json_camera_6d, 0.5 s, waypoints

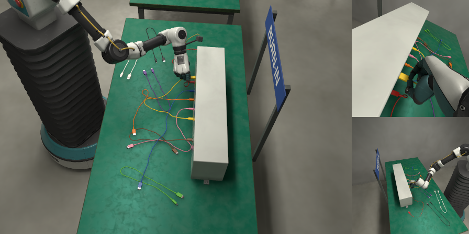R 66 -190 1646, 26 57 78, -6 82 -57, 0, tips 17 39 107, 19 53 109, 7 45 63, -10 43 56, -22 42 51. Base. Camera 1344, 3 -57 -82
{"arm": {"position": [0.066, -0.190, 1.646], "rotation": [0.965, -0.098, -0.243, -0.061, 0.817, -0.573], "gripper": 0.000, "thumb": [0.017, 0.039, 0.107], "index": [0.019, 0.053, 0.109], "middle": [0.007, 0.045, 0.063], "ring": [-0.010, 0.043, 0.056], "little": [-0.022, 0.042, 0.051]}, "base": [0.000, 0.000, 0.000]}

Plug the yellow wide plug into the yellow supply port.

{"arm": {"position": [0.062, -0.190, 1.646], "rotation": [0.966, -0.093, -0.241, -0.064, 0.816, -0.574], "gripper": 0.009, "thumb": [0.017, 0.028, 0.107], "index": [0.017, 0.065, 0.107], "middle": [0.006, 0.044, 0.074], "ring": [-0.010, 0.040, 0.066], "little": [-0.021, 0.040, 0.056]}, "base": [0.000, 0.000, 0.000]}
